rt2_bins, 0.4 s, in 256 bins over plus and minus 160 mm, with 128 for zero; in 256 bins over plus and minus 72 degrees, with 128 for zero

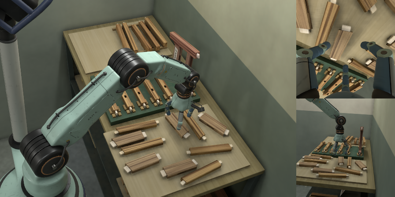R 574 157 102, 0 0 -100, -100 -6 0, 86, tips 0 -51 147, 44 25 147, -44 25 147. Base. Camera -34 -730 1315, 31 62 -72, 92 -39 7

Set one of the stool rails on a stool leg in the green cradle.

0 127 142 82 128 128 130 100 128 128 128 128 128 128 128 128 128 128 128 128
